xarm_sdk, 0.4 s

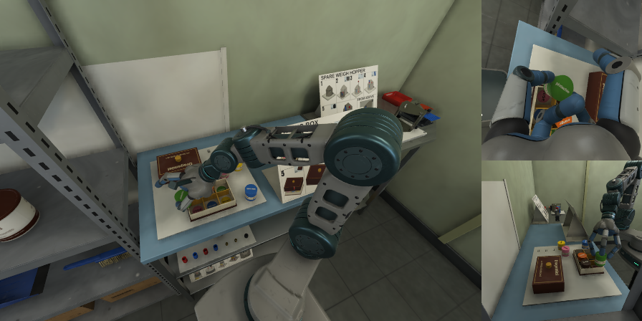R 441 119 131, 35 51 -79, 82 -58 0, 44, tips 0 -31 157, 83 0 158, 0 32 159, 24 0 98. Base. Camera 28 125 671, 62 -33 -71, -47 -88 1
arm.set_servo_cartesian([440.7, 119.2, 131.2, -179.9, -38.1, 54.8])
arm.set_gripper_position(231)
arm.move_thumb(0.0, -30.9, 157.2)
arm.move_index(82.9, 0.0, 157.6)
arm.move_middle(0.0, 31.7, 158.8)
arm.move_ring(23.8, 0.0, 98.1)
base.move(0.0, 0.0, 0.0)

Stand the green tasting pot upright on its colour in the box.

arm.set_servo_cartesian([462.8, 29.1, 131.7, -179.7, -38.2, 44.5])
arm.set_gripper_position(152)
arm.move_thumb(0.0, -23.4, 154.6)
arm.move_index(82.2, 0.0, 157.4)
arm.move_middle(0.0, 19.8, 154.8)
arm.move_ring(23.7, 0.0, 98.9)
